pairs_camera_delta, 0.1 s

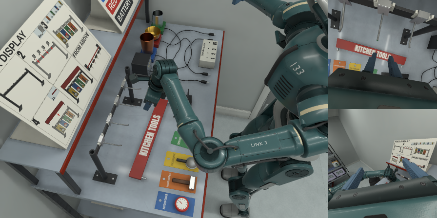R 159 -336 713, -75 57 -33, -66 -61 44, 110. L -61 -22 963, -31 49 81, 21 -80 56, 33. Base. Camera 954, 0 -58 -81

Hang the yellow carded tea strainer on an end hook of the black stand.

R: position x=+0 y=+0 z=+0 rotation rx=+0.0 ry=+0.0 rz=+0.1 | L: position x=+31 y=+48 z=+0 rotation rx=-0.5 ry=+0.8 rz=-0.6 grip=+4
